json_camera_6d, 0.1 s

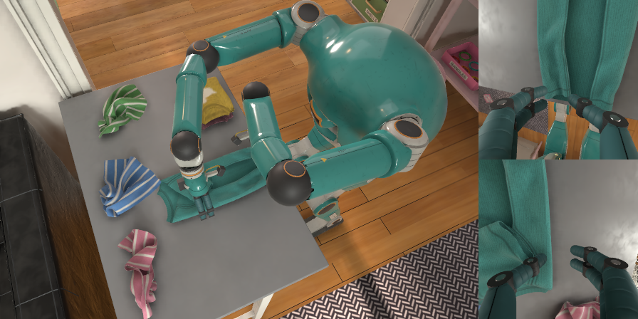R -104 134 1061, 10 71 70, 39 62 -68, 35, tips 0 -26 145, 12 26 146, -12 26 146. L 67 4 1125, 10 72 69, -39 -61 69, 30, tips 0 24 144, 12 -24 146, -12 -24 145. Base. Camera 1740, 2 -50 -87
{"right": {"position": [-0.104, 0.134, 1.061], "rotation": [0.914, -0.343, 0.217, 0.393, 0.615, -0.683], "gripper": 0.035, "thumb": [0.000, -0.026, 0.145], "index": [0.012, 0.026, 0.146], "middle": [-0.012, 0.026, 0.146]}, "left": {"position": [0.067, 0.004, 1.125], "rotation": [-0.915, 0.340, -0.216, -0.389, -0.606, 0.694], "gripper": 0.030, "thumb": [0.000, 0.024, 0.144], "index": [0.012, -0.024, 0.146], "middle": [-0.012, -0.024, 0.145]}, "base": [0.000, 0.000, 0.000]}

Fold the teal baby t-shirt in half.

{"right": {"position": [-0.104, 0.132, 1.047], "rotation": [0.914, -0.342, 0.218, 0.393, 0.615, -0.684], "gripper": 0.021, "thumb": [0.000, -0.021, 0.144], "index": [0.012, 0.022, 0.146], "middle": [-0.012, 0.021, 0.146]}, "left": {"position": [0.067, 0.007, 1.111], "rotation": [-0.915, 0.341, -0.216, -0.390, -0.605, 0.695], "gripper": 0.035, "thumb": [0.000, 0.028, 0.145], "index": [0.012, -0.026, 0.147], "middle": [-0.012, -0.026, 0.146]}, "base": [0.000, 0.000, 0.000]}
